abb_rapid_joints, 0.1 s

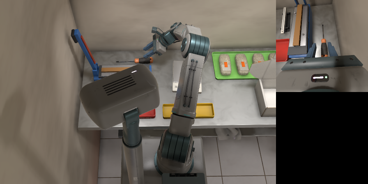R joints 16 58 19 78 36 56 61, 673 108 944, 1 71 -70, 100 0 1, 40. Torso joints 588. Base. Camera -448 110 2315, 54 2 -84, 0 -100 -3
MoveAbsJ [16.2,57.7,19.0,78.3,36.2,55.6,60.8], vmax, fine, tool0;
g_MoveTo 39.5;
Set_torso [588.5];
Set_base [0.0,0.0,0.0];

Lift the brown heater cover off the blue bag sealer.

MoveAbsJ [16.7,51.6,20.9,85.8,38.4,53.8,60.8], vmax, fine, tool0;
